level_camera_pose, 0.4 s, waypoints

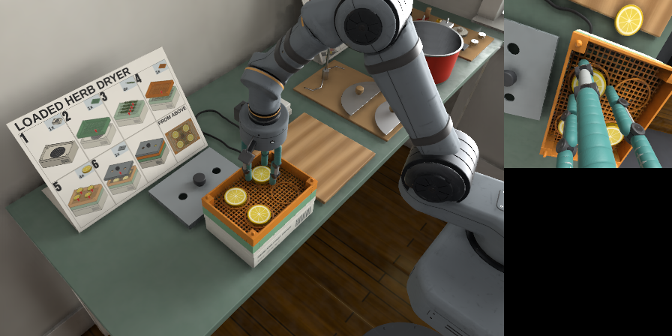R 20 765 676, -1 100 10, 95 -2 32, 51. Base. Camera 888, 0 74 67, 100 0 0
R505691419499600510595498532051 B500500500

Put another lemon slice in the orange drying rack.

R505691419499599511595497532058
